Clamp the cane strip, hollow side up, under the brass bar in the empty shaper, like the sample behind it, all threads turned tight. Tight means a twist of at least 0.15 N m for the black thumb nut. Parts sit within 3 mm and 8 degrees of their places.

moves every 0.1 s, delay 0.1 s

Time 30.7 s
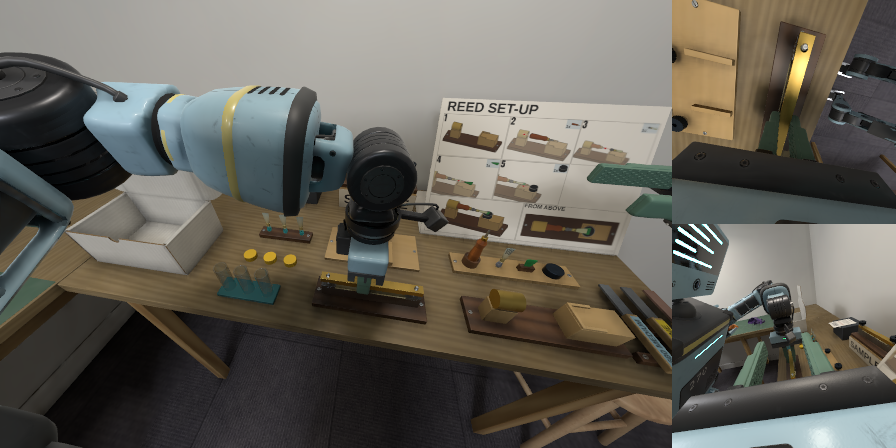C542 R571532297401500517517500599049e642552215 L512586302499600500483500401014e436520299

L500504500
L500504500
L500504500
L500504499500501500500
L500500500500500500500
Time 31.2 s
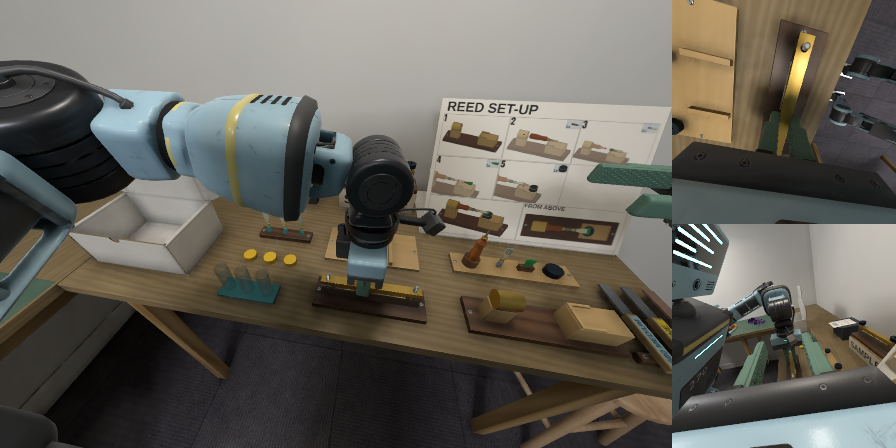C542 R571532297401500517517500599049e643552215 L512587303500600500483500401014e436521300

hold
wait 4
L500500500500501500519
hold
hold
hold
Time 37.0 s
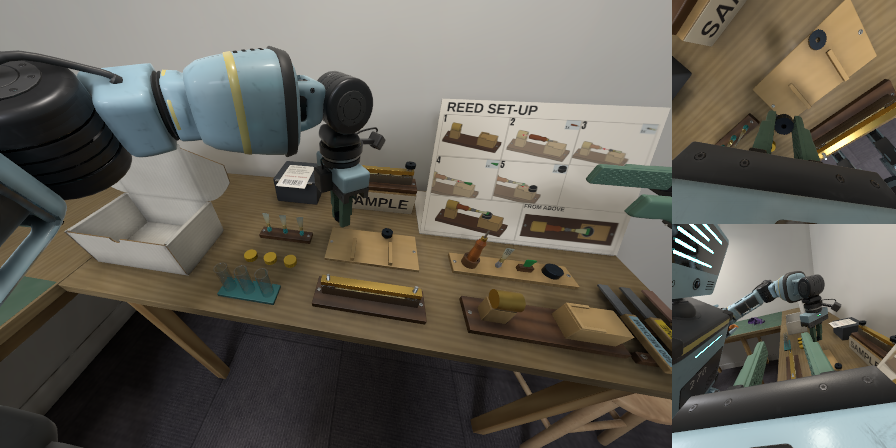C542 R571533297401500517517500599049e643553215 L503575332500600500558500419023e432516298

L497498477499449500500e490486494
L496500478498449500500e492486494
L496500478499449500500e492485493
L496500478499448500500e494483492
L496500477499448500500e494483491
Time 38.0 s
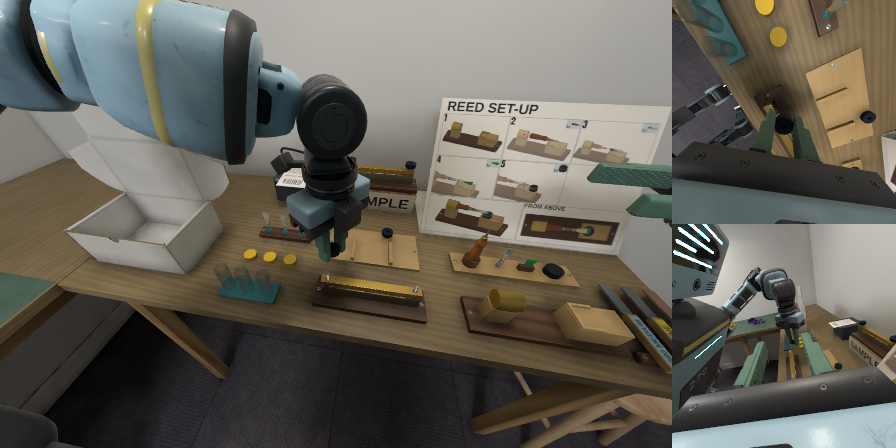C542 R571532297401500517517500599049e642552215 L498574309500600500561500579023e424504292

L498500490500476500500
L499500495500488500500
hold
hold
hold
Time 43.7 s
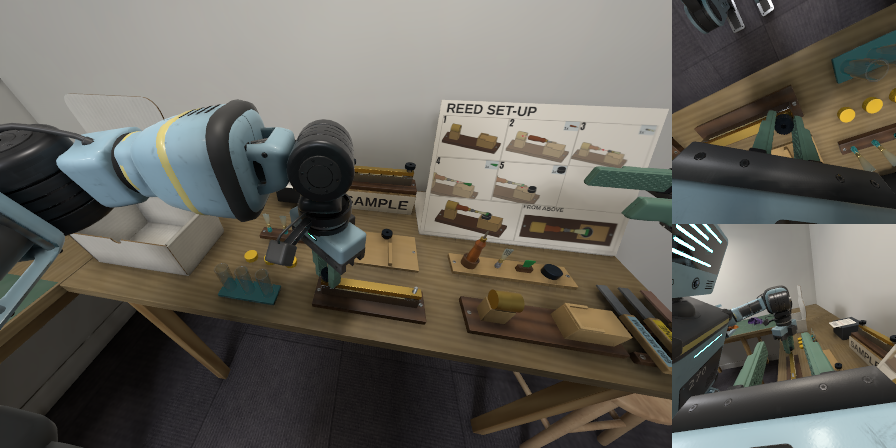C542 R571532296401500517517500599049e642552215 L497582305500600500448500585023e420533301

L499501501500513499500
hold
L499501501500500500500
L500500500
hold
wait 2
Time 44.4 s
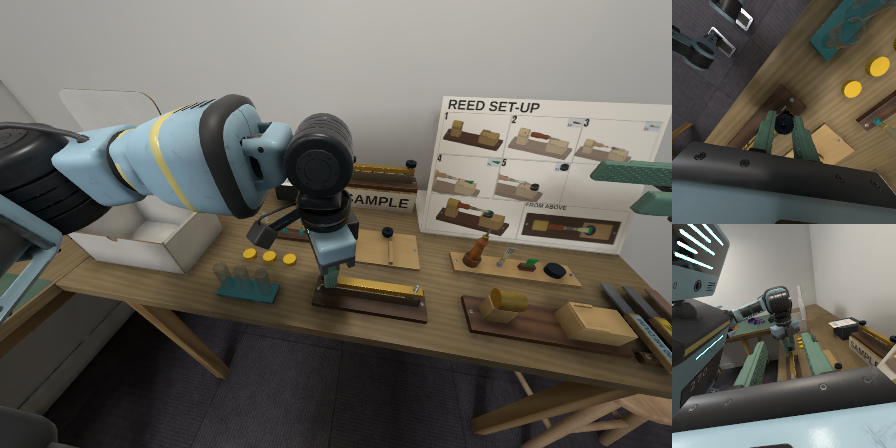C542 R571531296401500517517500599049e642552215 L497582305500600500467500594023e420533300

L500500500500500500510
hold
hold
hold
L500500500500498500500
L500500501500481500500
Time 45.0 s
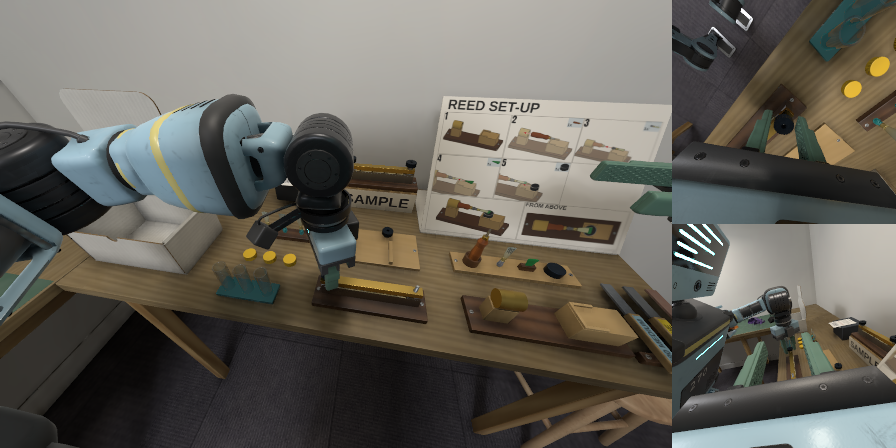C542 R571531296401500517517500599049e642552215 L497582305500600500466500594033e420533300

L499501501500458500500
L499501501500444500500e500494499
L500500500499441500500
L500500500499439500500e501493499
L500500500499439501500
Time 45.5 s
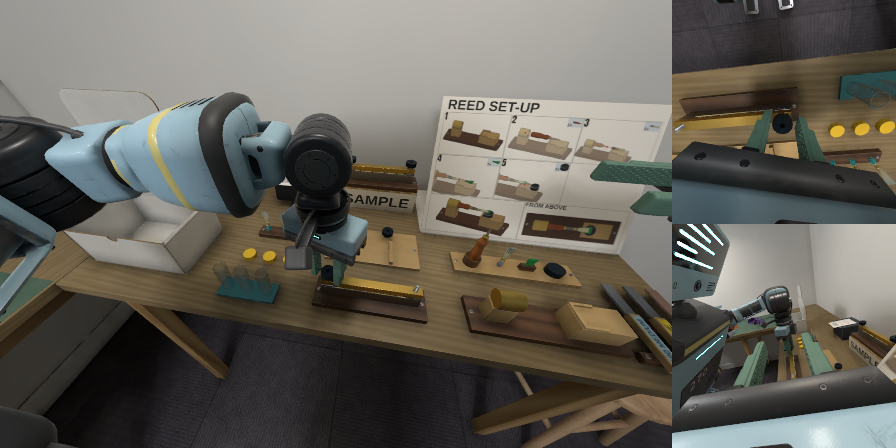C542 R571531296401500517517500599049e642552215 L497582305500600500404500527033e420531300

L500500500499439501500e502492499
L500500500500439500500
L500500500500439500500e500492499
L500500499499439501500
L501500500499439500500e502490498
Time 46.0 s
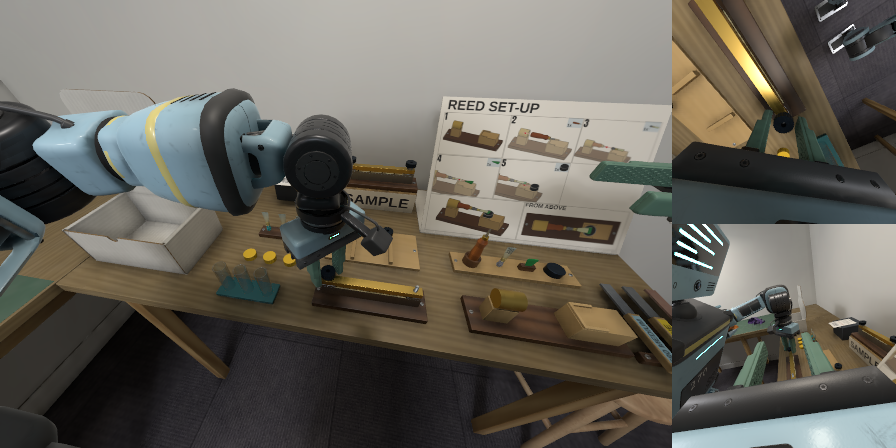C542 R571532296401500517517500599049e643552215 L497583305500600500434500425033e420527299

L500500500499439500500
L499499500499440501500
L500500500499439501500e501491498
L501501500500439500500
L500499500500439500500e500489497
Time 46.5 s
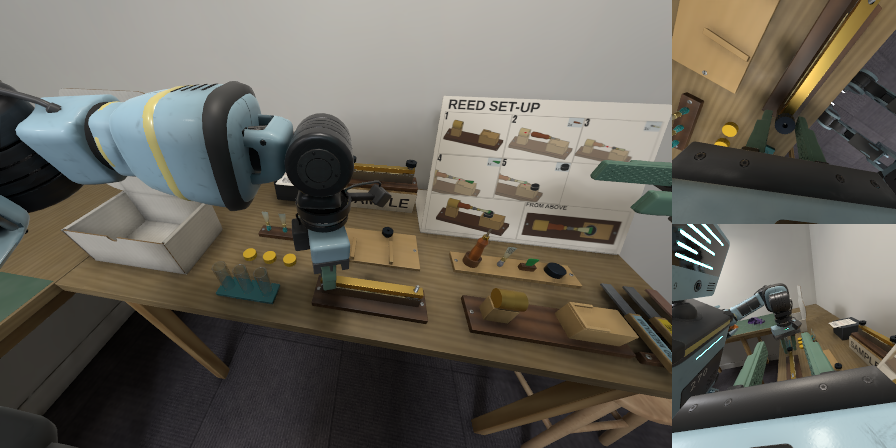C542 R571531296401500517517500599049e642552215 L497582305500600500539500408033e420522298

L500500500499439500500
L500500500499440500500e502489497
L500500500499440501500
L500499500499439501500
L500500500499439500500e502488496
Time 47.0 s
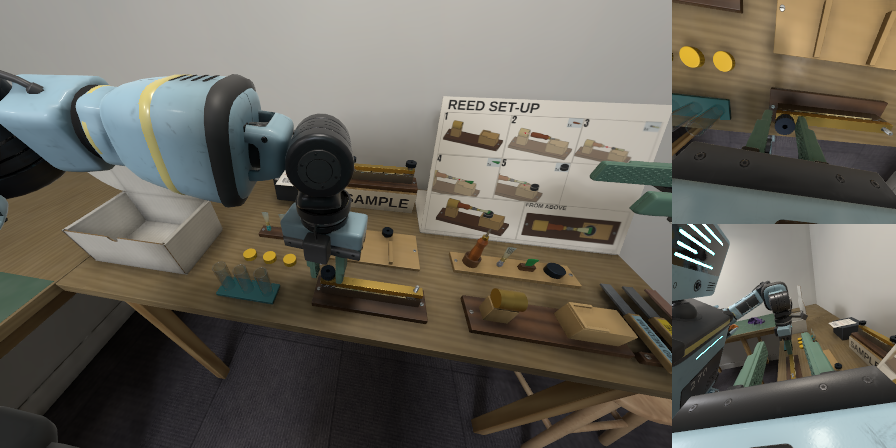C542 R571532296401500517517500599049e642552215 L497582305500600500600500495033e421517297

L500500500500439500467
L500500500500457500500
L500500500500482500500
L500500500500496500500
hold
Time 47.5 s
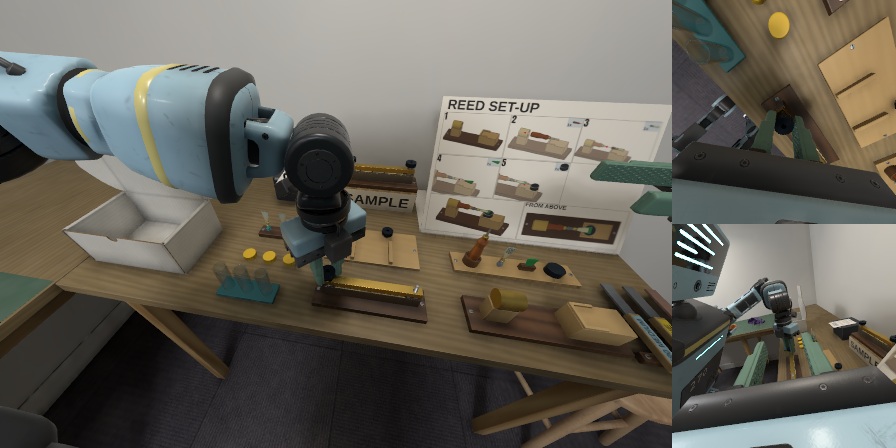C542 R571531296401500517517500599049e642552215 L497582305500600500584500554024e421513296

L500500500500518500500
L500501500500542500500e497509503
L499501500500557500500
L499501500501561500500e498510503
L499501500501561499500
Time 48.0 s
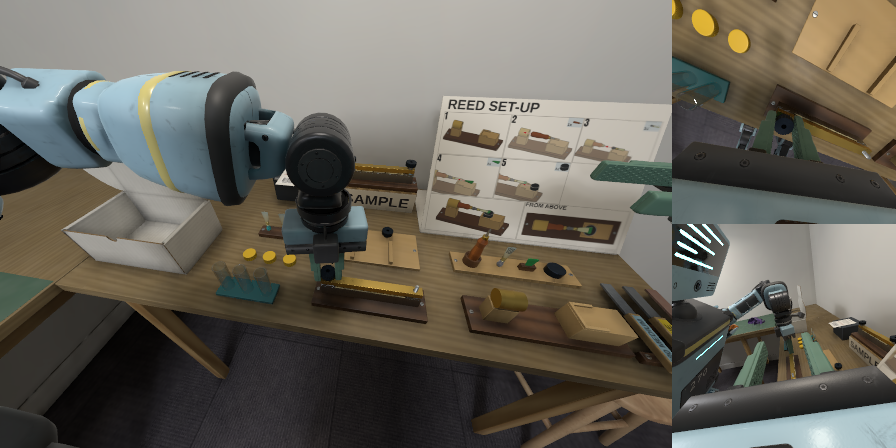C542 R571531296401500517517500599049e642552215 L497582305500600500599500484024e421517297

L499501500501561499500e498511503
L499501500500561499500
L498501500500561499500e497509502
L498501500501561499500
L498501500501561500500
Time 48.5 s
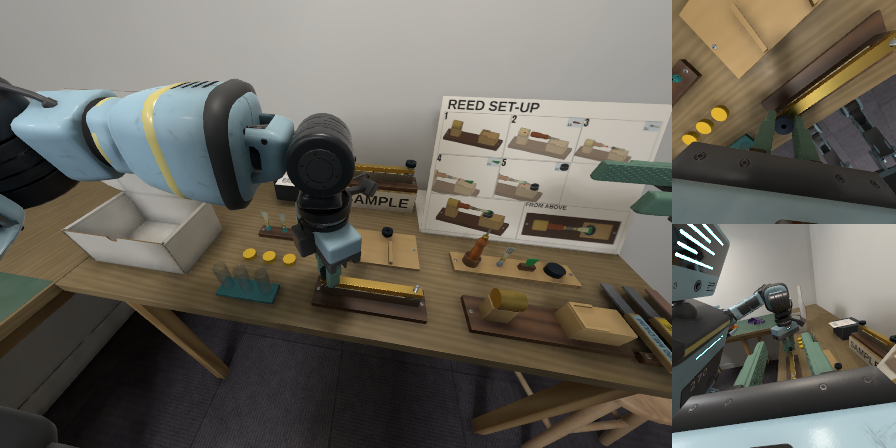C542 R571531296401500517517500599049e642552215 L497582305500600500528500404024e420523298

L498501500500561500500e498509502
L498501501501561500500
L498501501501561500500e498506501
L498501501501560500500
L498501501501561500500
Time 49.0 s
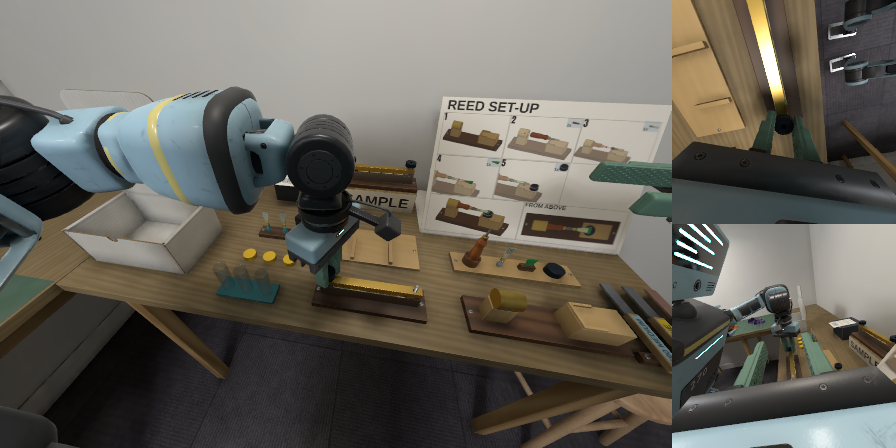C542 R571532296401500517517500599049e642552215 L497582305500600499426499433024e420527300

L498501501501561499500e497508501
L498501502501561499500
L498501502501561499500e498504500
Re500500500 L499501502501561499500
L499501502501561499500
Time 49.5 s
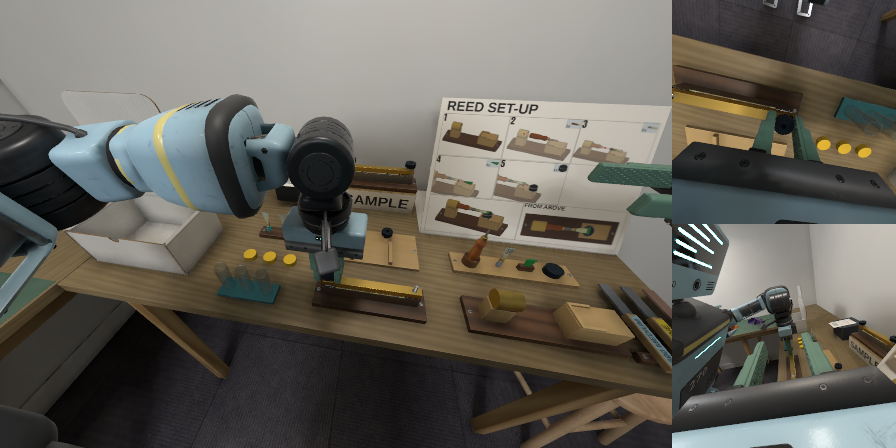C542 R571532297401500517517500599049e642552215 L497583305499600500408499538024e420532301

L499501502501560499500e498508501
L499501501501558498500
L499501501500543498500
L499501501500520499500
L499501501500505500500
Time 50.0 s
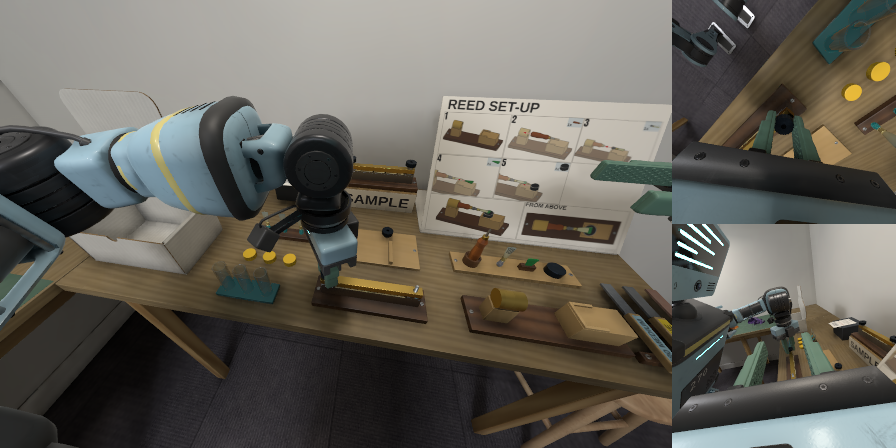C542 R571531296401500517517500599049e642552215 L497582305500600500466500594023e420534301

hold
L499501501500500500510
hold
hold
hold
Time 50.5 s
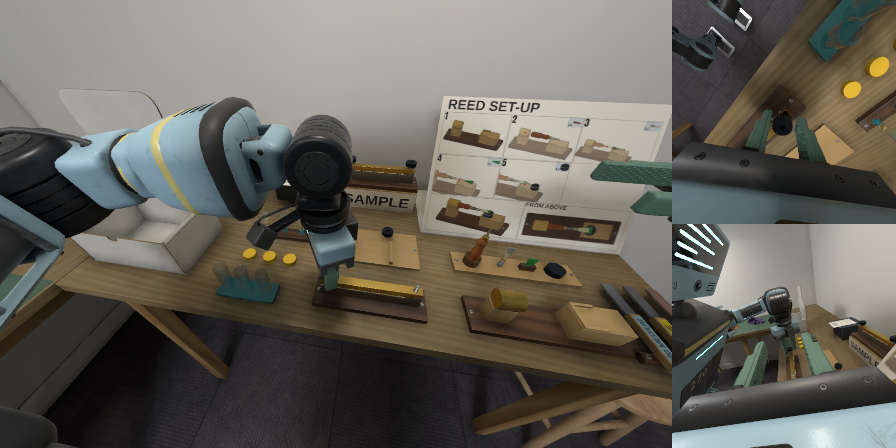C542 R571531296401500517517500599049e643552215 L497583305500600500467500594033e420534301

Le499495499
L500499500500485500500
L500499500500462500500
L500501500499446500500e501497500
L500500500499441500500
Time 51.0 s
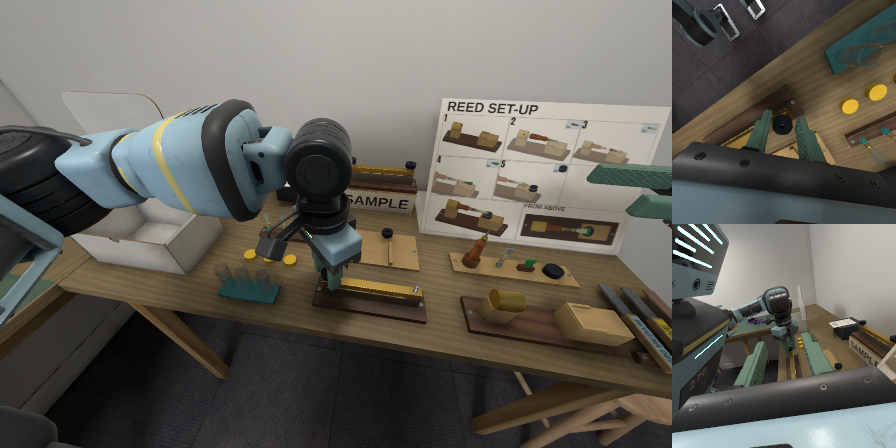C542 R571532296401500517517500599049e642552215 L497583305500600500428500569033e420533300

L500500500499440500500e501493499
L501499500500439500500
L500500500499438501500e502492499
L500501500499439501500
L500499500500439500500e500492499
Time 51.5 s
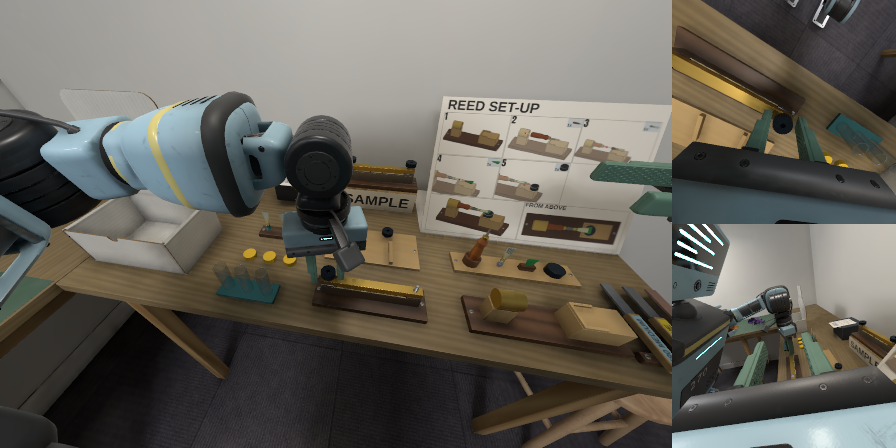C542 R571532296401500517517500599049e642552215 L497582305500600500406500465033e420529300

L500500500500439500500
L500500500499439501500e501490498
L500500500499440500500
L500500500499439500500
L500500500499439500500e500492498
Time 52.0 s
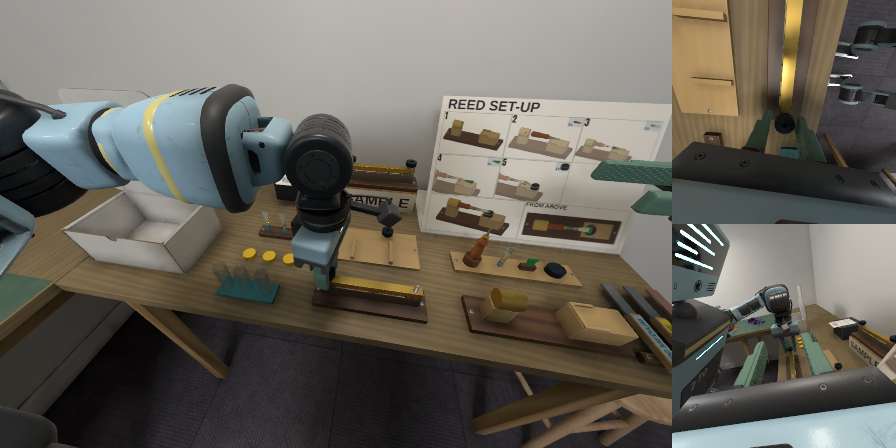C542 R571531296401500517517500599049e642552215 L497582305500600500491500400033e419525299

L500500500499439501500
L500499500499439501500e501488497
L500500500499439500500
L500500500500439500500
L500500500500439501500e501489497
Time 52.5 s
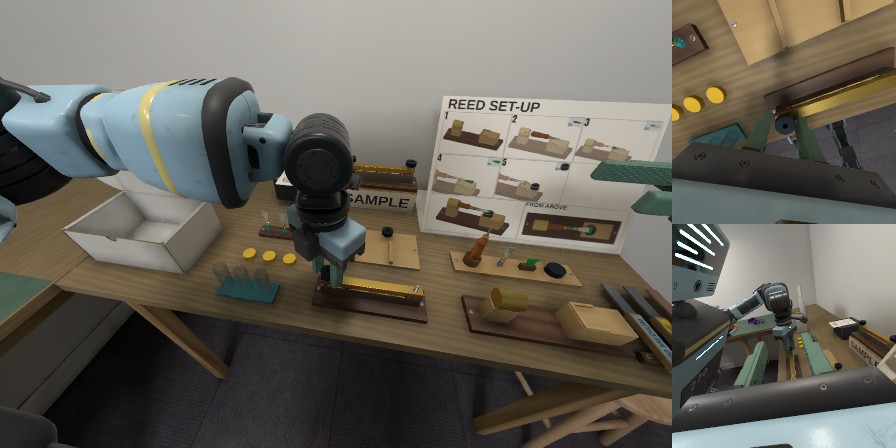C542 R571531296401500517517500599049e642552215 L497582305500600500586500449033e420520298

L500500500499439501500
L501500500499439500500e502487496
L500500500499439500500
L500499500500453500466
L500500500500477500500
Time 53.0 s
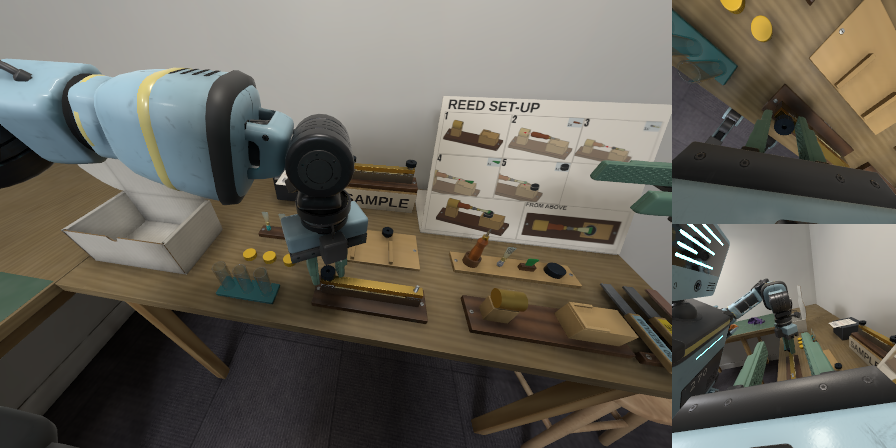C542 R571531296401500517517500599049e642552215 L497582305500600500587500549028e421514296

L500500500500494500500
hold
L500500500500514500500
L500500500500538500500e499506502
L500500500501554500500
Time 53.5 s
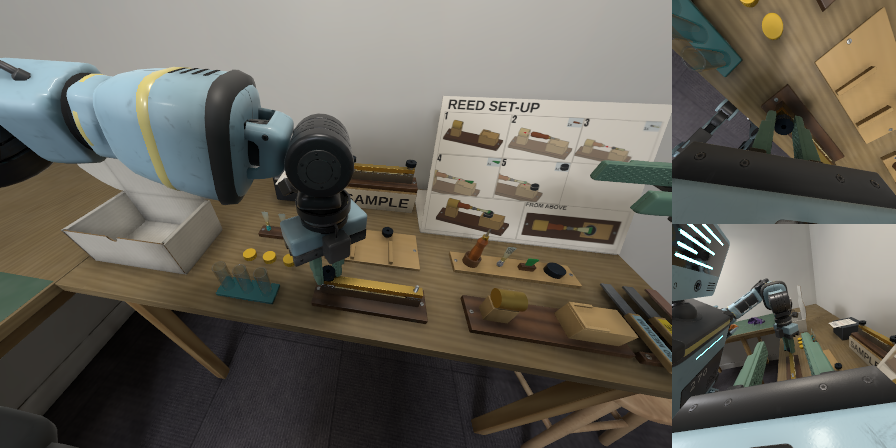C542 R571531296401500517517500599049e642552215 L497582305500600500595500531024e421515296

L499500500501560500500
L499500500501561499500e496511503
L499500500500561499500
L499500500500561499500e498508502
L498500500500561499500
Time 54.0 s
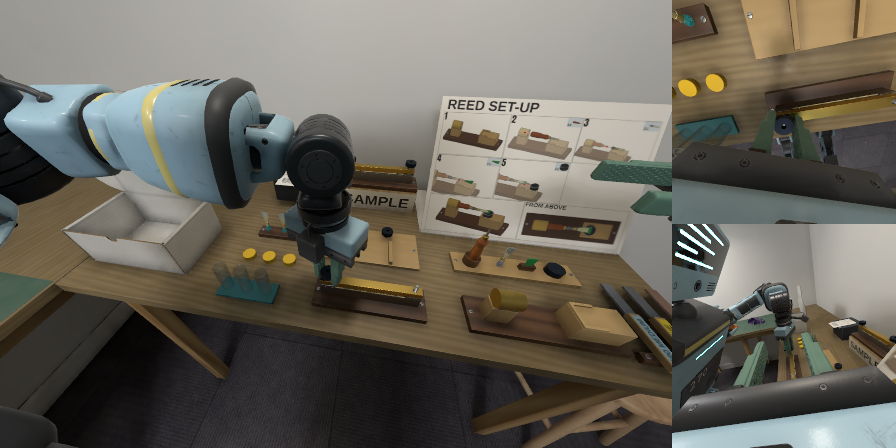C542 R571531296401500517517500599049e642552215 L497582305500600500570500429024e420521298

L498500500501561499500
L498501500501560500500e498509502
L498501500501561500500
L498501501501561500500e498506501
L497501501501560500500
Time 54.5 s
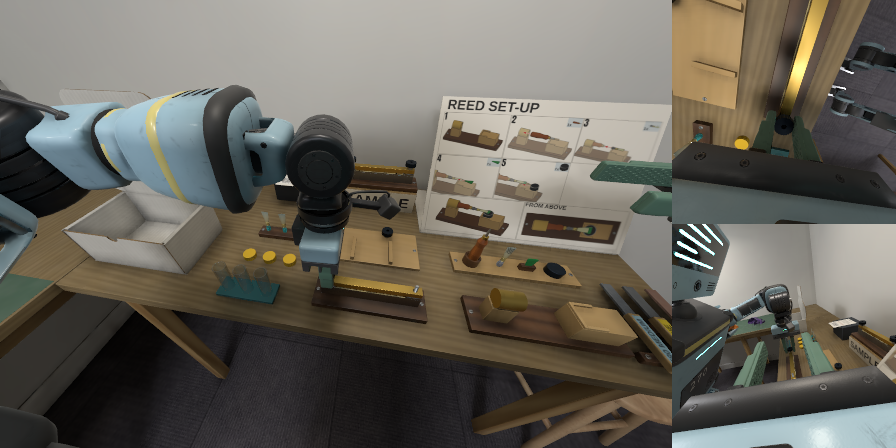C542 R571531296401500517517500599049e642552215 L497582305500600499466499406024e420526299

L497501501501560500500
L498501502501561499500e498507501
L498501502501561499500
L498501502502561499500
L498501502502560499500e496505500
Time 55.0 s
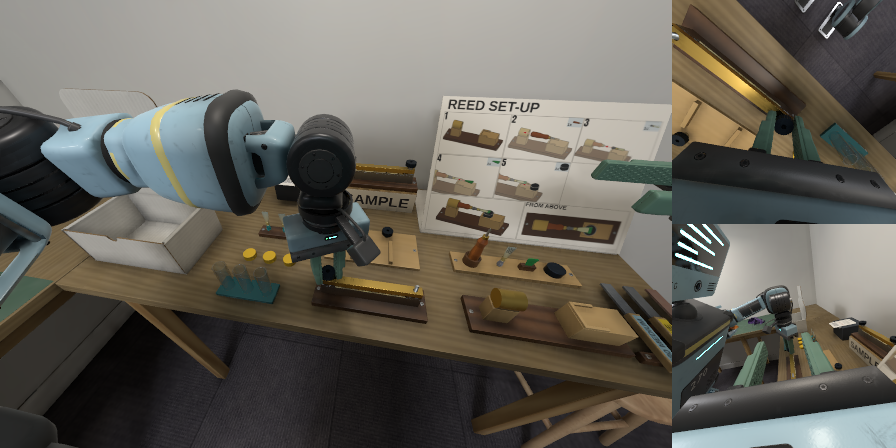C542 R571531296401500517517500599049e642552215 L497582304499600499401499490024e420530300

L498501502501560499500
L499501502501560499500
L499501502501558499500e499507501
L499501502500558499500
L499501502500549499500
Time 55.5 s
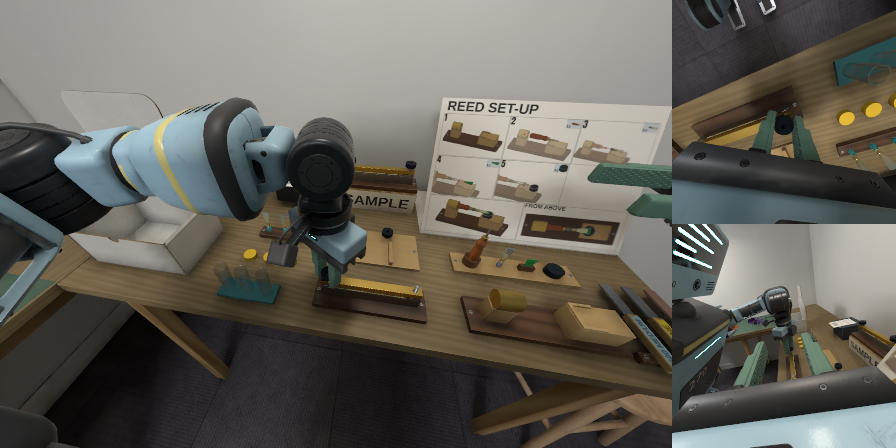C542 R571532296401500517517500599049e642552215 L497582305499600500445499584024e420533301

L499501501500527499500e499502500
hold
L500501501500501499500
hold
hold
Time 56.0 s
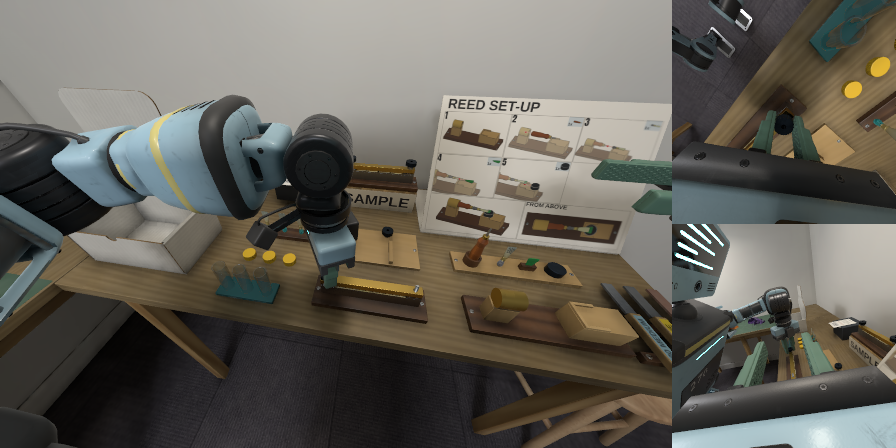C542 R571531296401500517517500599049e642552215 L497582305500600500467500594024e420533301

L500501501500499500510
hold
L500500501
hold
L500500500500491500500
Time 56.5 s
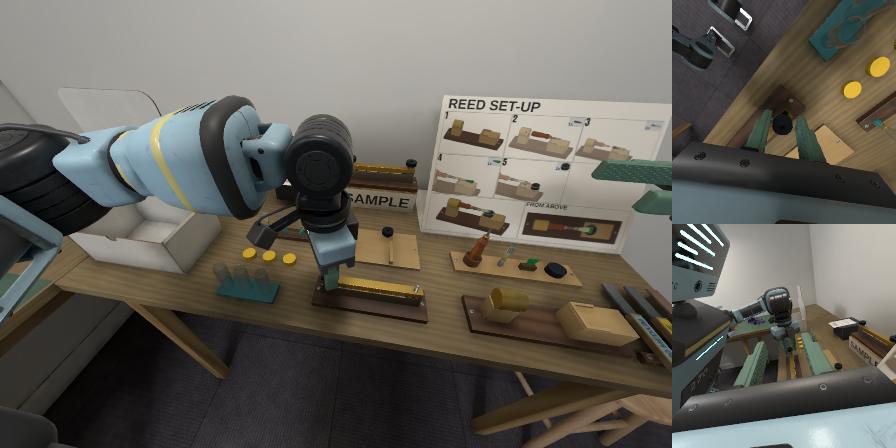C542 R571531296401500517517500599049e642552215 L497582305500600500467500594034e420533300

L500500500500469500500
L500500500499451500500e499494499
L500500500499444500500
L500500500500442500500
L500500499500440501500e499493499
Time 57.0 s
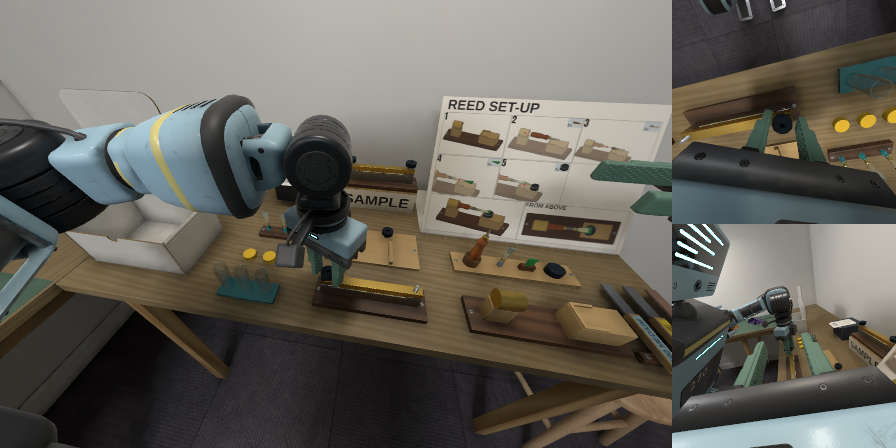C542 R571531296401500517517500599049e642552215 L497583305500600500408500539034e420532300

L500499500499439501500
L500500500499438500500e501493499
L500500500500439500500
L500500500500439500500e500491499
L500500500499439501500
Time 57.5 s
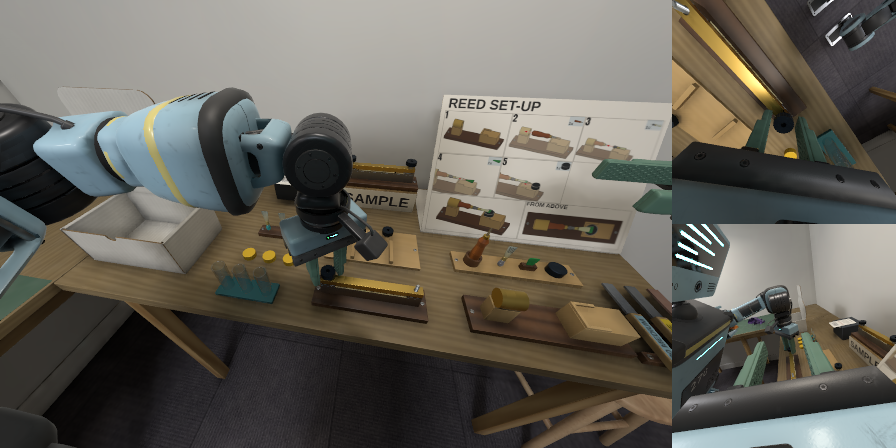C542 R571531296401500517517500599049e642552215 L497582305500600500425500434034e420528299

L500500500499440500500e500491498
L500500500499439500500
L500499500499439500500
L501500500499439501500e502490498
L500500500499439501500
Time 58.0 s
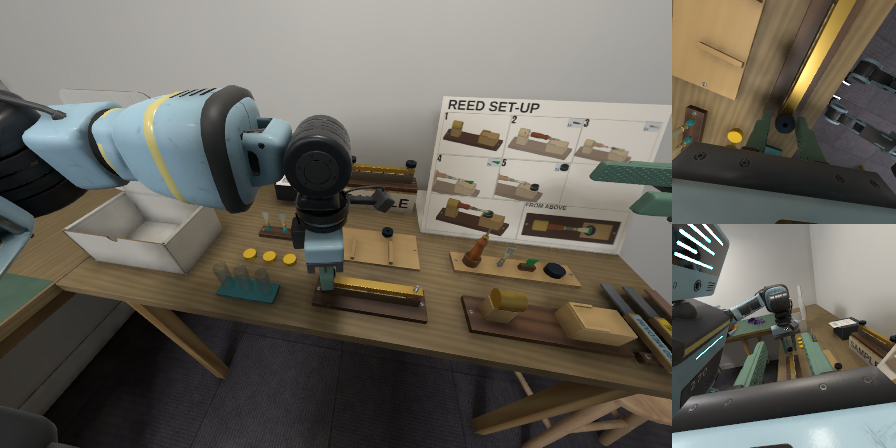C542 R571531296401500517517500599049e643552215 L497583305500600500526500403034e420524299

L500500500500439500500
L500500500500439500500e501489497
L500500500499439500500
L500499500499439500500
L500500500499439500500e502490497
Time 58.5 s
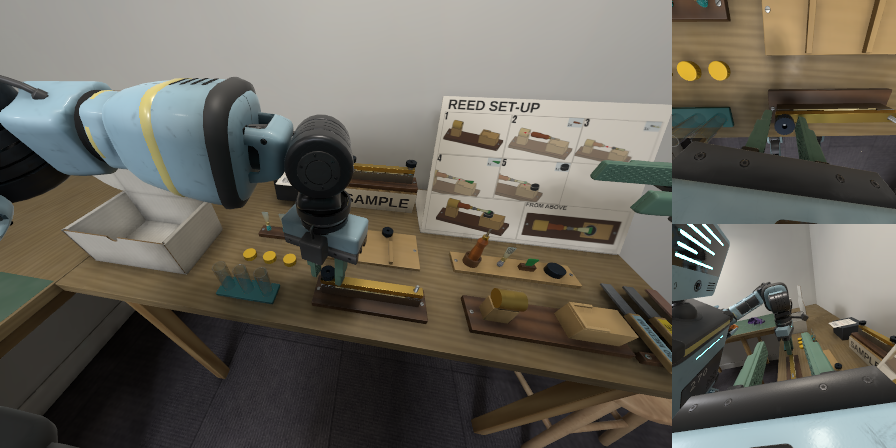C542 R571531296401500517517500599049e642552215 L497583305500600500598500482034e420519297

L500500500499439500500
L500500500499444501466e503487496
L500500500500466500500
L500500500500488500500
hold
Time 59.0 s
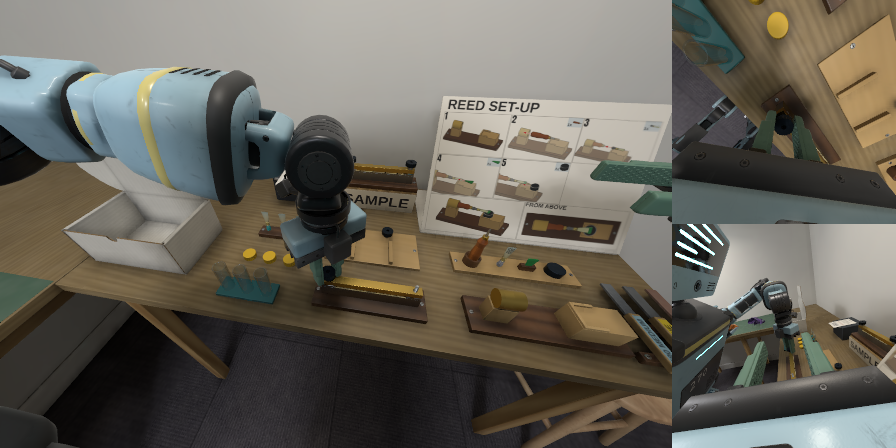C542 R571531296401500517517500599049e642552215 L497583305500600500584500554023e421514296

L500500500500506500500
L500500500500528500500
L500500500501549500500e498509503
L499500500501560499500
L499500499501561499500e497511503
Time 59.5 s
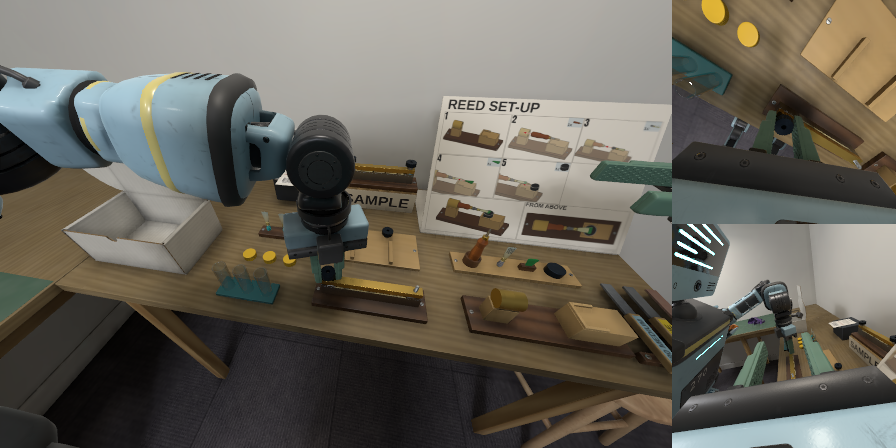C542 R571531296401500517517500599049e642552215 L497583305500600500600500497023e421518297

L499500499501560499500
L499500499500561499500e498508502
L498500500500562500500
L498500500500561499500
L498500500501561499500e498510502
